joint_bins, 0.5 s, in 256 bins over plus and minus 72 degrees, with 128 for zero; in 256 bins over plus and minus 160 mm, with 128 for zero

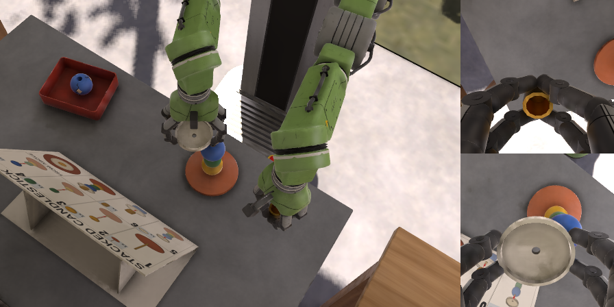R joints -27 18 59 36 119 149 25, 549 36 192, 1 0 -100, -51 86 0, 66, tips 18 -43 147, 18 39 146, -18 40 146, -18 -42 146. L joints 7 27 60 24 57 -144 116, 624 265 215, 0 0 -100, -41 -91 0, 0, tips 20 6 146, 18 -8 146, -18 -7 146, -18 9 146. Torso joints 726. Base. Camera 972 307 1073, -42 -18 -89, -49 87 5

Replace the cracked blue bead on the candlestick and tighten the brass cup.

122 128 127 129 127 129 133 103 128 128 128 128 128 128 128 128 128 128 128 128 128 128 128 128 128 128 128 0 128 128 128 128 128 128 128 128 128 128 128 128 128 128 128 128
